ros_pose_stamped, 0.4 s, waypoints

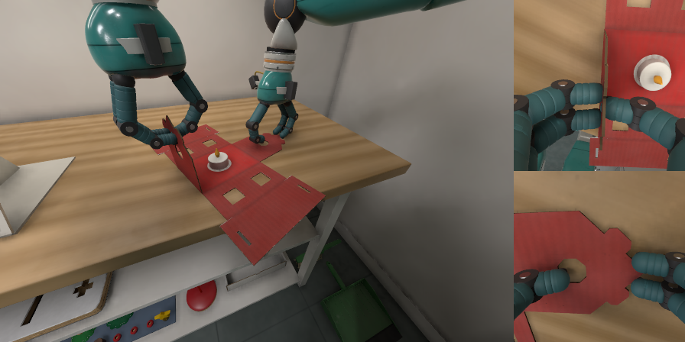R 475 -269 3, -3 9 -100, 19 -98 -10, 47, tips 0 -32 129, 12 32 131, -12 32 131. L 434 -59 80, -1 0 -100, 19 -98 0, 0, tips 0 10 129, 12 -4 130, -12 -4 130. Base. Head -32 39. Camera 174 -45 206, 66 -41 -63, -53 -85 0
right_pose: {position: {x: 0.4751, y: -0.2692, z: 0.0029}, orientation: {x: -0.994, y: -0.097, z: 0.008, w: 0.049}}
right_gripper: {position: 0.0467}
right_thumb: {thumb_x: 0.0000, thumb_y: -0.0315, thumb_z: 0.1293}
right_index: {index_x: 0.0115, index_y: 0.0321, index_z: 0.1305}
right_middle: {middle_x: -0.0115, middle_y: 0.0323, middle_z: 0.1307}
left_pose: {position: {x: 0.4341, y: -0.0587, z: 0.0801}, orientation: {x: -0.995, y: -0.097, z: 0.005, w: 0.001}}
left_gripper: {position: 0.0000}
left_thumb: {thumb_x: 0.0000, thumb_y: 0.0097, thumb_z: 0.1290}
left_index: {index_x: 0.0115, index_y: -0.0040, index_z: 0.1302}
left_middle: {middle_x: -0.0115, middle_y: -0.0040, middle_z: 0.1302}
base: {forward: 0.0000, left: 0.0000, turn_left: 0.000}
head: {pan: -0.554, tilt: 0.679}

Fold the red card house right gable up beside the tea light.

right_pose: {position: {x: 0.4756, y: -0.2687, z: 0.0061}, orientation: {x: -0.994, y: -0.097, z: 0.008, w: 0.051}}
right_gripper: {position: 0.0442}
right_thumb: {thumb_x: 0.0000, thumb_y: -0.0316, thumb_z: 0.1293}
right_index: {index_x: 0.0115, index_y: 0.0299, index_z: 0.1305}
right_middle: {middle_x: -0.0115, middle_y: 0.0297, middle_z: 0.1305}
left_pose: {position: {x: 0.4340, y: -0.0581, z: 0.0760}, orientation: {x: -0.995, y: -0.097, z: 0.006, w: 0.002}}
left_thumb: {thumb_x: 0.0000, thumb_y: -0.0043, thumb_z: 0.1208}
left_index: {index_x: 0.0115, index_y: 0.0087, index_z: 0.1222}
left_middle: {middle_x: -0.0115, middle_y: 0.0086, middle_z: 0.1222}
base: {forward: 0.0000, left: 0.0001, turn_left: 0.000}
